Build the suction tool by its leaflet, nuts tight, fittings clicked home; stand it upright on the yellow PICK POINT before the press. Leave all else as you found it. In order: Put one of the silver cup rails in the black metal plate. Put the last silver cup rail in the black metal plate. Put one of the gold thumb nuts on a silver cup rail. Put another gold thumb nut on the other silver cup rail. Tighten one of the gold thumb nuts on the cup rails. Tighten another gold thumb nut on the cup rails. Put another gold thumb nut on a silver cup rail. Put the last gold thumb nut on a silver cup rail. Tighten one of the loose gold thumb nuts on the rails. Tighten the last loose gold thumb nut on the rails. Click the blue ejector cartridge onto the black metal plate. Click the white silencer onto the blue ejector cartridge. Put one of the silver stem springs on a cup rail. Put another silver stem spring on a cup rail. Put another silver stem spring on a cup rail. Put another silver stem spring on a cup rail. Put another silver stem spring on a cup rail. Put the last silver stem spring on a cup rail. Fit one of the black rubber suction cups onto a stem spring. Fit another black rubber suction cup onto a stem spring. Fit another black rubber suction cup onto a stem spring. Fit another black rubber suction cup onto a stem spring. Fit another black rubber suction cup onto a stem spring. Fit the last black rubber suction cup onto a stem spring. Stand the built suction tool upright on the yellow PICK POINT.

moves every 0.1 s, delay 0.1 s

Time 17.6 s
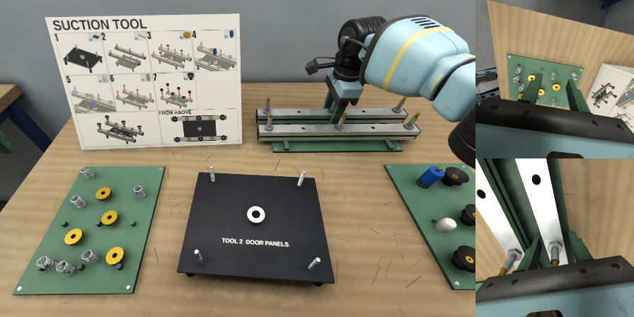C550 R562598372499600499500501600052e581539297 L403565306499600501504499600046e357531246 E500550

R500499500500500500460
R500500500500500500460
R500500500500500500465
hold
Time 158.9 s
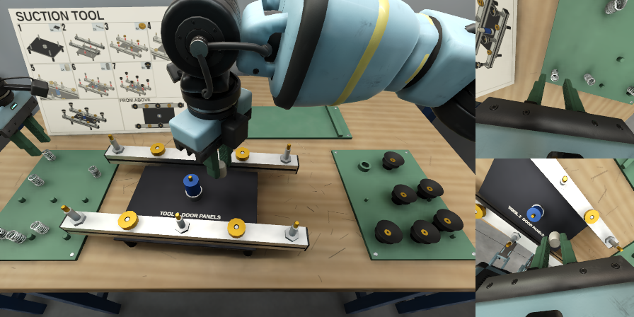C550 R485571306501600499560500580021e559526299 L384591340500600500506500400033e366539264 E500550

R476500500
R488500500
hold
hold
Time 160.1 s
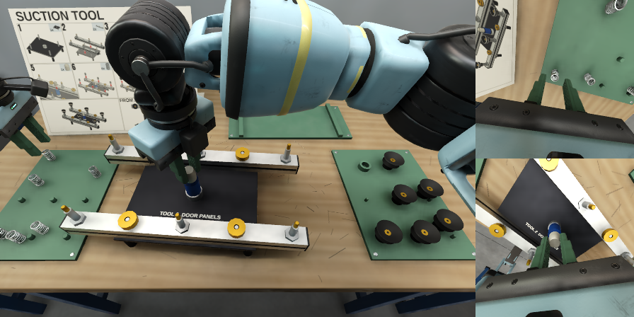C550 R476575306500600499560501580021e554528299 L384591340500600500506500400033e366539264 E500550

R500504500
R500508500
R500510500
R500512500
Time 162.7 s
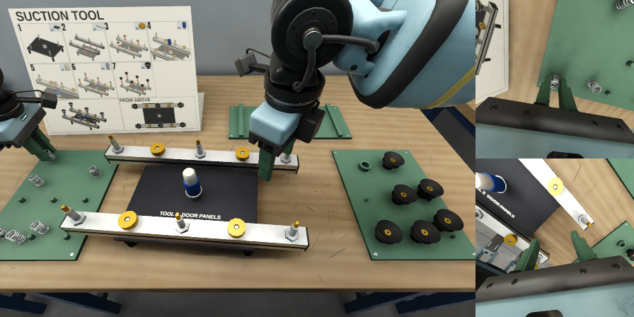C550 R517570308500600500560500580060e590528294 L384598340500600500506500400015e366542264 E500550

R552500502e543500477
R552500503
R552500503
R552500502
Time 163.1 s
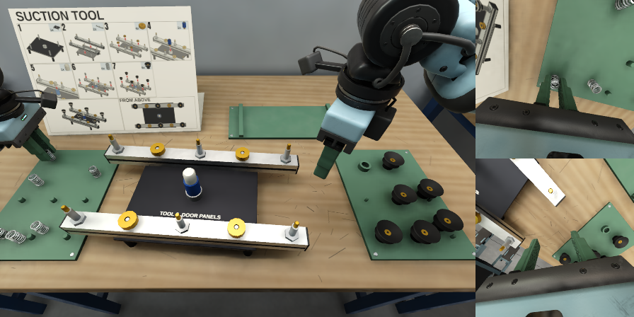C550 R540570309500600500560501580060e609529284 L384598340500600500506500400015e366542264 E500550

R553500502
R553500503
R553500503
R553500503
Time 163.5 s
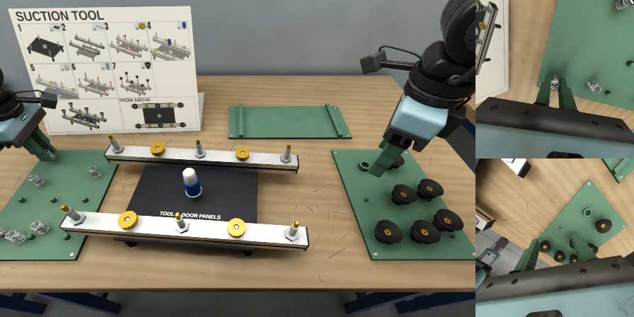C550 R562570311500600499560501580060e624532270 L384598340500600500506500400015e366542264 E500550

R553500502
R552500502e520500468
R551502503
R547512503
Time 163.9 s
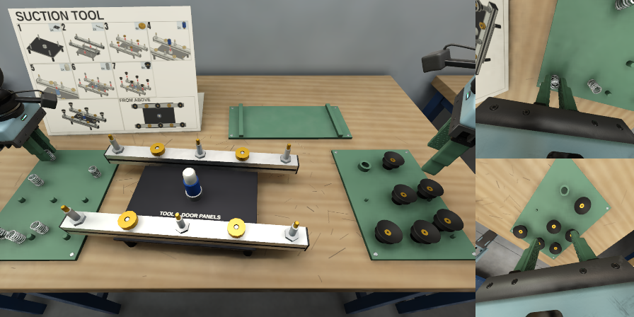C550 R585570312499600499560501580060e634533256 L384598340500600500506500400015e366542264 E500550

R540524502
R524535501
R509540500
R502535500
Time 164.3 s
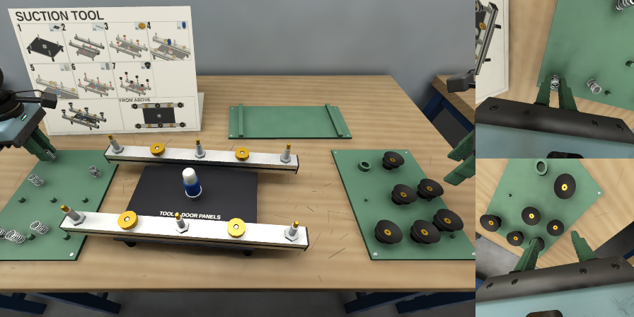C550 R599581312499600499560501580060e639536247 L384598340500600500506500400015e366542264 E500550

R500524500
R499512500
hold
hold
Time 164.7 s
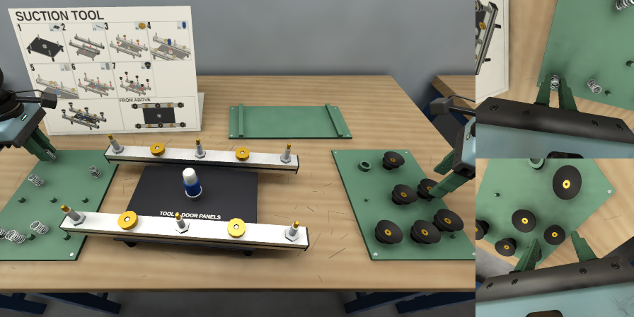C550 R599590312500600499560501580060e639539246 L384598340500600500506500400015e366542264 E500550

R500500500
L500499501
L500490501
L501479500
L503467499
L506459498
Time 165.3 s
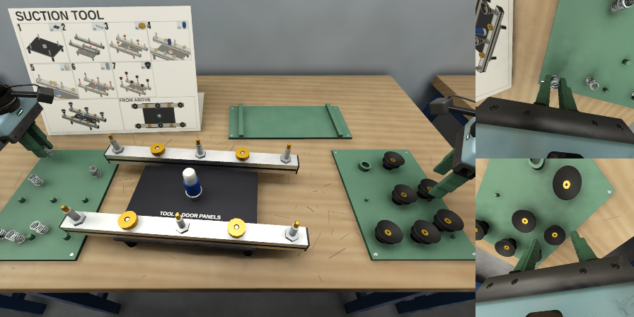C550 R599590312500600499560501580060e639539246 L384594340500600500506500400015e366540264 E500550

L514455498
L523457497499500500500e505483506
L533464495
L540473493
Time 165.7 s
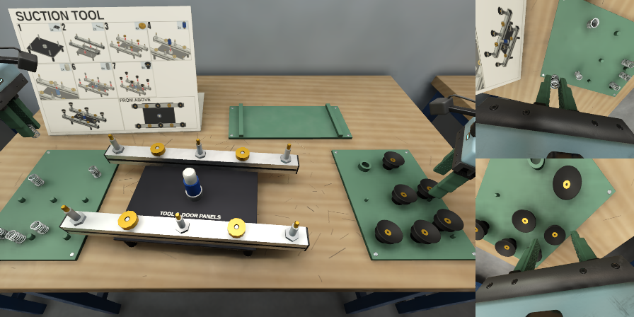C550 R599590312500600499560501580060e639539246 L390575339500600500506500400015e368534266 E500550

L546483492
L549491493
L550497492e512495514
L550499492
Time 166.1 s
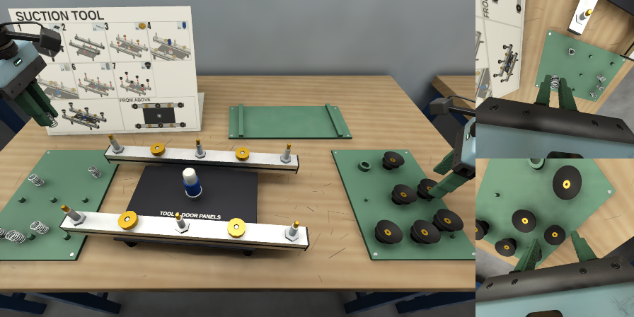C550 R599590312500600499560501580060e639539246 L409567335500600500506500400015e371532270 E500550

L547499492
L543501493
L533501495
L523500497
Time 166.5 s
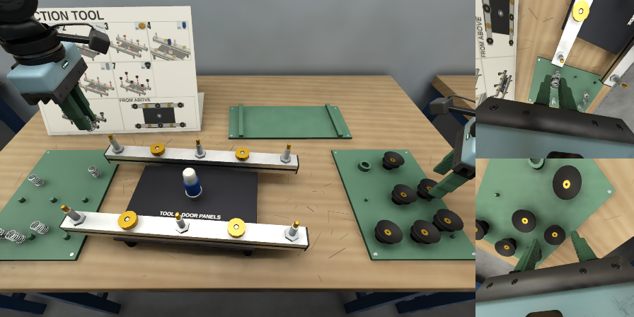C550 R599590312500600499560501580060e639539246 L429567332500600500506500400015e378531277 E500550

L511499498
hold
hold
hold
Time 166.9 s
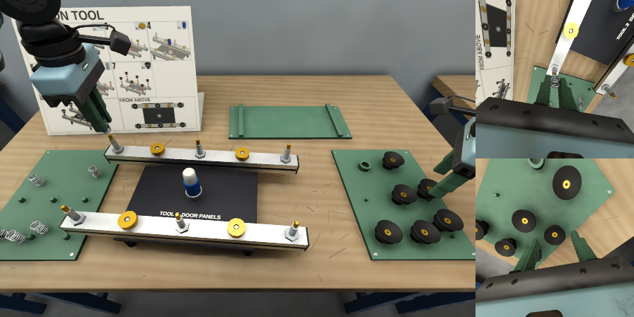C550 R599590312500600499560501580060e639539246 L435567331500600499506499400015e380531279 E500550

L500505500
L500510500
L500512500
L500511500
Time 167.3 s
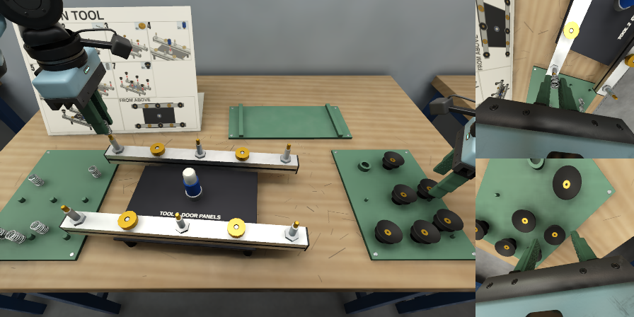C550 R599590312500600499560501580060e639539246 L435569331500600499506499400015e380532279 E500550

L500510500
L500509500e498499498
Le498499498
L500501500
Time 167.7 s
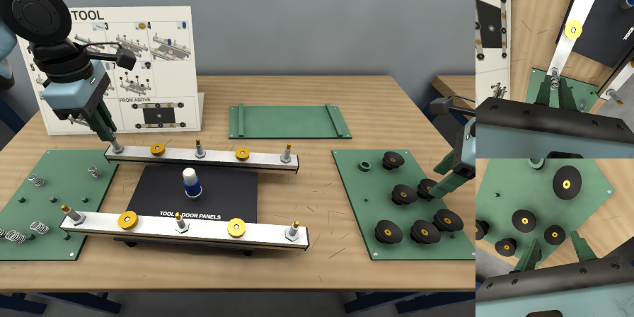C550 R599590312500600499560501580060e639539246 L435573331500600499506499400015e379533279 E500550

hold
hold
L500506500
L500513500
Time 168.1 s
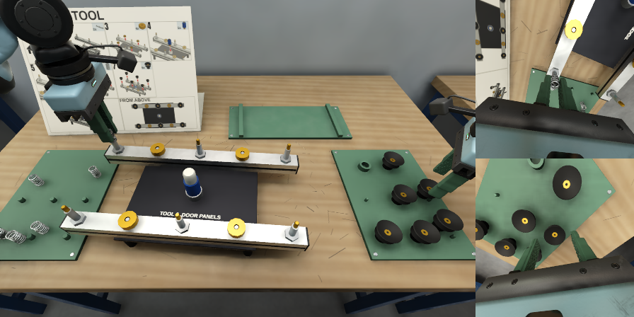C550 R599590312500600499560501580060e639539246 L435574331500600499506499400015e379533279 E500550

L500515500
L500512500500500500515
L500506500
L500502500
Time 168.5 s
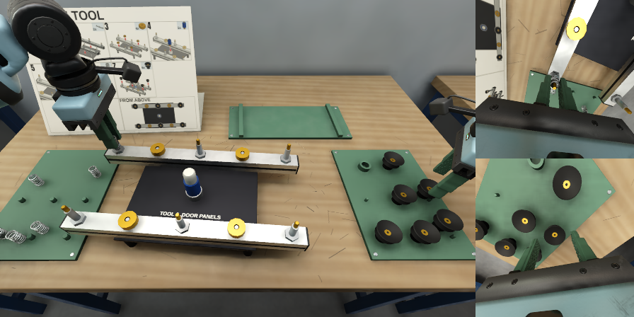C550 R599590312500600499560501580060e639539246 L435579331500600499506499400025e379536278 E500550

hold
L500499500500500500503
L500489500
L499477499
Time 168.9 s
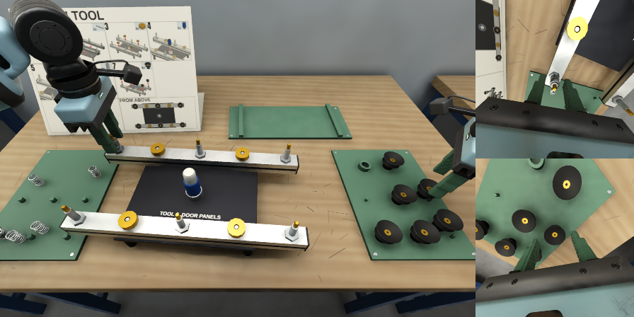C550 R599590312500600499560501580060e639539246 L435579331500600499506499400033e379536278 E500550

L495465496
L489460491
L476470481e482487481
Re500498500 L465484471500500500500e471494468
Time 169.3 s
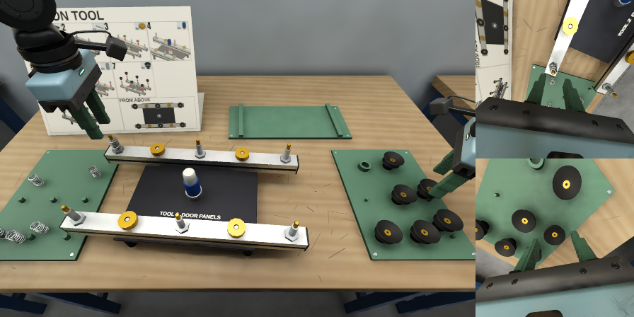C550 R599590312500600499560501580060e639540246 L431564328500600500506500400033e375529275 E500550

L459494466e467500461
L458498465
L459502465
L459500465
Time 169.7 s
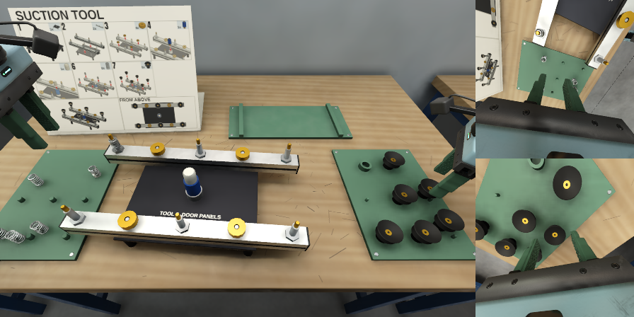C550 R599590312500600499560501580060e639539246 L416561315500600500506500400033e365529261 E500550

L458500465
L458501465
L459506466
L463514469
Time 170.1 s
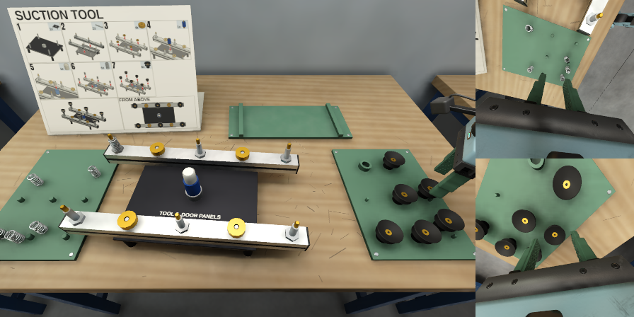C550 R599590312500600499560501580060e639539246 L398561300500600500506500400033e355532241 E500550

L475530479
L488544489
L495550497
L499547500
